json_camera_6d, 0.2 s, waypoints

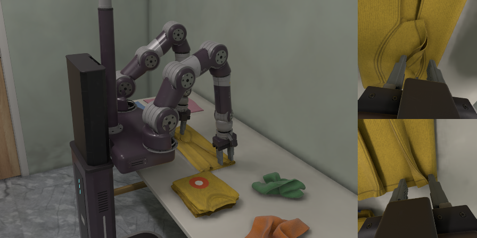R 203 177 1630, 9 88 47, 86 -31 40, 44. L -8 66 1839, -12 92 37, -86 9 -51, 44. Base. Camera 1648, 3 -91 -42
{"right": {"position": [0.203, 0.177, 1.630], "rotation": [-0.497, -0.372, 0.784, 0.863, -0.306, 0.402], "gripper": 0.044}, "left": {"position": [-0.008, 0.066, 1.839], "rotation": [0.499, 0.379, -0.779, -0.858, 0.087, -0.507], "gripper": 0.044}, "base": [0.000, 0.000, 0.000]}

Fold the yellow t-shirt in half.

{"right": {"position": [0.194, 0.177, 1.626], "rotation": [-0.497, -0.373, 0.783, 0.867, -0.243, 0.435], "gripper": 0.044}, "left": {"position": [-0.016, 0.067, 1.835], "rotation": [0.499, 0.379, -0.779, -0.850, 0.038, -0.526], "gripper": 0.044}, "base": [0.000, 0.000, 0.000]}
